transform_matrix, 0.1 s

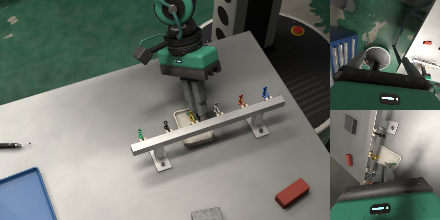R 373 -481 35, 53 -5 -85, -79 -38 -48, 9. L 574 -73 321, 0 0 -100, 0 -100 0, 110. Camera 884 -813 887, -52 26 -82, 47 88 -1
right matrix: 0.295 -0.794 0.532 0.373 -0.924 -0.378 -0.051 -0.481 0.241 -0.477 -0.845 0.035; gripper: 0.009
left matrix: 1.000 0.001 -0.002 0.574 0.001 -1.000 0.002 -0.073 -0.002 -0.002 -1.000 0.321; gripper: 0.110

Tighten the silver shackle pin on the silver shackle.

right matrix: 0.295 -0.793 0.533 0.372 -0.924 -0.378 -0.051 -0.481 0.242 -0.477 -0.845 0.035; gripper: 0.010
left matrix: 1.000 0.001 -0.001 0.574 0.001 -1.000 0.001 -0.073 -0.001 -0.001 -1.000 0.321
